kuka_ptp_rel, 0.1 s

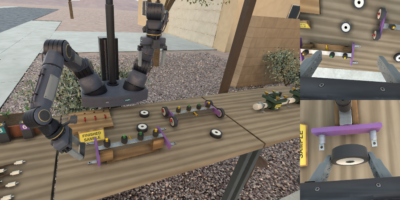R joints 6 55 -23 65 30 70 58, 583 -261 88, -1 51 -86, 100 0 -1, 69. L joints -28 19 1 76 -18 95 29, 430 113 408, 0 0 -100, 0 100 0, 110. Torso joints 593. Base. Camera 1186 -211 641, -81 35 -47, 37 93 6

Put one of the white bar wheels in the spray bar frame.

R: PTP_REL {A1 2.67, A2 3.68, A3 1.62, A4 -6.46, A5 1.68, A6 3.70, A7 0.40}
R: GRIP(59.4)
